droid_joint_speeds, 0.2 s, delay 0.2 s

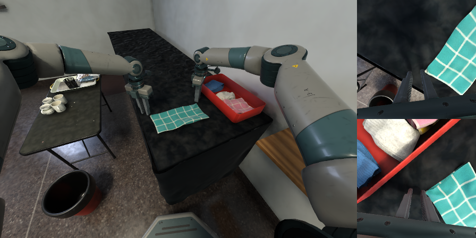R joints 98 19 -113 58 -74 76 -27, 783 -193 26, 3 -1 -100, -88 47 -3, 23. L joints 105 21 -120 81 111 -67 22, 689 125 25, -2 -4 -100, -48 -87 5, 24. Torso joints 547. Base. Head -6 46. Camera 138 -8 523, 69 -7 -72, -10 -100 0

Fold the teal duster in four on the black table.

[0.15, 0.00, 0.05, -0.03, 0.06, 0.17, -0.03, 0.82, 0.17, 0.00, 0.04, -0.01, 0.13, -0.15, -0.03, 0.81, 0.002, 0.000, 0.000, 0.00, 0.00, 0.00]
